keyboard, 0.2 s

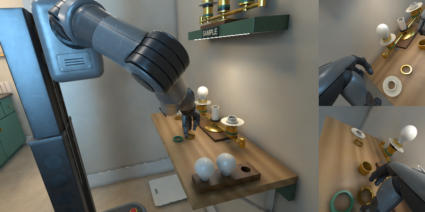R 105 386 736, -1 100 0, 47 0 88, 60, tips 17 8 124, 27 84 125, 6 85 125, -13 40 67. L 26 254 1082, 0 100 -1, -99 0 14, 37, tips 18 -10 115, 27 -83 116, 6 -44 75, -13 -40 66. Base. Camera 421, -3 33 94, 100 9 0

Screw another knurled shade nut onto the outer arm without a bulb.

R> f16 x21 thumb 0 5 0 index 0 -7 0 middle 0 -7 0
